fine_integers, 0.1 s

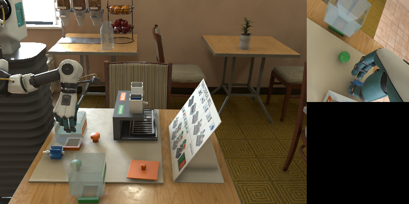R 395 -492 924, 0 27 -96, -12 -96 -27, 17, tips 15 31 124, 24 62 125, 6 63 126, -10 41 66, -21 39 60. Base. Camera 659 -1543 1516, 4 91 -42, 100 -3 2
39452,-49199,92440,-28619,1778,277,1670,1459,3108,12436,2365,6247,12537,625,6309,12569,-976,4055,6554,-2147,3885,5960,0,0,0

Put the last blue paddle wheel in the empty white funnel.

34625,-49751,90514,-28021,414,1632,1706,1472,3099,12436,2363,6252,12536,630,6345,12579,-980,4061,6559,-2125,3881,5965,0,-1,2
